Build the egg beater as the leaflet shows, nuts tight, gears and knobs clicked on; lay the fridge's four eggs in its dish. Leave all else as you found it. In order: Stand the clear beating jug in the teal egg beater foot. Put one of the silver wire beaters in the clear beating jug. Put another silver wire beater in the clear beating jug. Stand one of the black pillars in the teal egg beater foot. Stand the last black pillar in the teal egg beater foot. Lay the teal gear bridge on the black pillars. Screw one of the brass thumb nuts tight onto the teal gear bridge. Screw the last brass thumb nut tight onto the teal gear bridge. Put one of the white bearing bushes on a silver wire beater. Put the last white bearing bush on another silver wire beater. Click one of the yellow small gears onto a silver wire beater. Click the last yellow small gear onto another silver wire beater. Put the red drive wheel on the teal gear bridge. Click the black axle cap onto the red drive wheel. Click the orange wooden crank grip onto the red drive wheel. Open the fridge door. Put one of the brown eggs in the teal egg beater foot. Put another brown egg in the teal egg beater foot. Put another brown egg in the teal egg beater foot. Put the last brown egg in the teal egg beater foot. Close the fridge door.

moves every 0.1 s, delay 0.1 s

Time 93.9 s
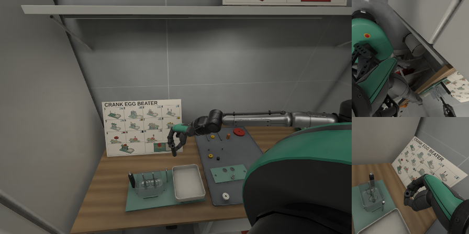C536 R498613355471595488431488572010t514533624i524560626m506557624r490543556l478542551e601544308 L414666254554481582494402482096t515512623i521394624m504394625r487393622l472396602e444602168 E466536

R490489476490515507500t504518494i497487496m500495498
R491490476490515507500t504519493i497486495m500494497
R492491479491513506500t503513496i498489496m500497499
R494492485493510505500t503514496i498488496
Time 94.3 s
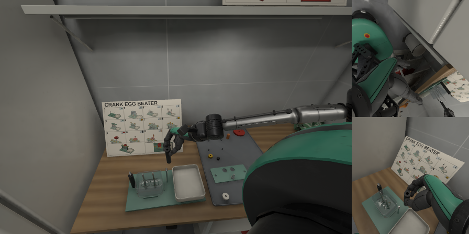C536 R493609345459590482449494586010t515533624i524560626m506557624r490543556l478542551e601536309 L414666254554481582494402482096t515512623i521394624m504394625r487393622l472396602e444602168 E466536

R497496492t503513496i498489496
hold
R500500500t503514496
hold
hold
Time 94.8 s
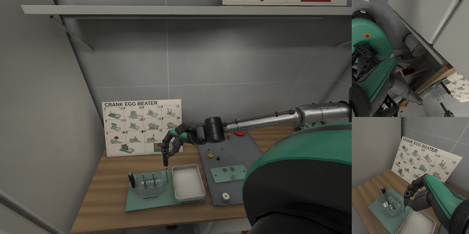C536 R491607341454586480457497590010t514533624i524560626m506557624r490543556l478542551e601535309 L414666254554481582494402482096t515512623i521394624m504394625r487393622l472396602e444602168 E466536

R501504497
R501508495
R501508495
R501506497
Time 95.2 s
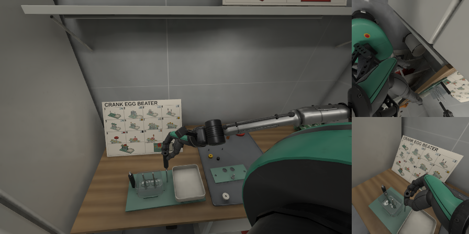C536 R492609339454587480457497590010t514533624i524560626m506557624r490543556l478542551e601535309 L414666254554481582494402482096t515512623i521394624m504394625r487393622l472396602e444602168 E466536

R500505499500501500500
R499505500
R499505501
R500504500
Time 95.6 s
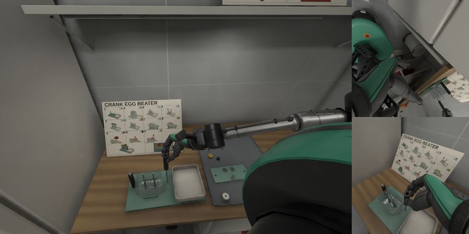C536 R492611339454587481457498590010t514533624i524560626m506557624r490543556l478542551e602538309 L414666254554481582494402482096t515512623i521394624m504394625r487393622l472396602e444602168 E466536

R500502500
hold
hold
R500504501498500500500
